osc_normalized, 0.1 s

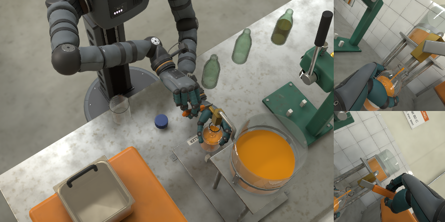R 552 -60 1127, 71 -26 -65, 70 24 67, 6, tips 14 34 123, 25 56 125, 6 55 125, -10 43 56, -22 42 51. L 612 -1 954, 75 -63 -21, -65 -76 0, 49, tips 15 -9 124, 21 -72 125, 4 -74 125, -12 -77 121, -27 -80 109. Camera 948 -432 2271, -35 25 -90, 57 82 1

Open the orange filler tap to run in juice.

[0.001, -0.008, -0.032, 0.108, 0.001, 0.005, 1.00, 0.006, 0.000, 0.001, 0.000, 0.000, 0.000, 0.000, 0.000, 0.000, 0.000, 0.000, 0.000, 0.000, 0.000, 0.000, 0.000, 0.000, 0.000, 0.000, 0.000, 0.000, 0.28, 0.000, 0.000, 0.000, 0.000, 0.000, 0.000, 0.000, 0.000, 0.000, 0.000, 0.000, 0.000, 0.000, 0.000, 0.000]
